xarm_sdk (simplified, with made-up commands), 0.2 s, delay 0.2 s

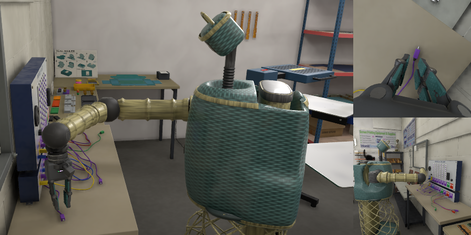R 566 374 50, -8 9 -99, 78 62 -1, 24. Base. Camera 46 1353 694, 14 -95 -30, -99 -16 5
arm.set_servo_cartesian([566.0, 373.8, 50.2, -179.7, -6.5, 128.4])
arm.set_gripper_position(180)
base.move(0.0, 0.0, 0.0)

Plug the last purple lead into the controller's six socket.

arm.set_servo_cartesian([566.1, 373.8, 46.0, -180.2, -6.7, 128.3])
